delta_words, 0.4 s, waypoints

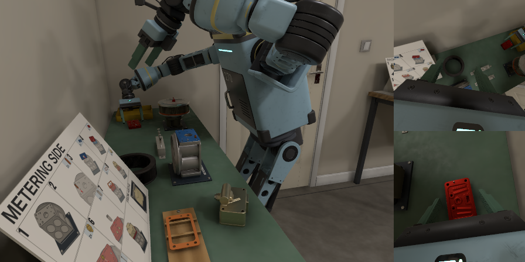R -356 404 1291, 23 77 -59, -93 0 -37, 88. L -156 59 728, -61 76 23, 36 0 93, 75. Base. Camera 1276, -1 35 94, 100 3 0

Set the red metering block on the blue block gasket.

R down 5 L right 0 B500500500
